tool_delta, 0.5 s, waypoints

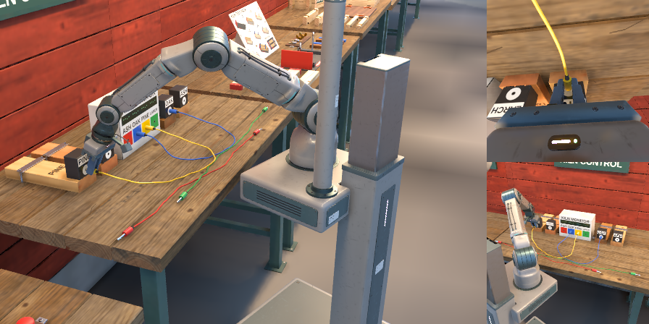R -465 788 1590, -37 92 15, -36 1 -93, 14. Base. Camera 856, 0 43 90, 100 0 0

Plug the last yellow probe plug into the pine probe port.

R482500508499498499486 B500500500
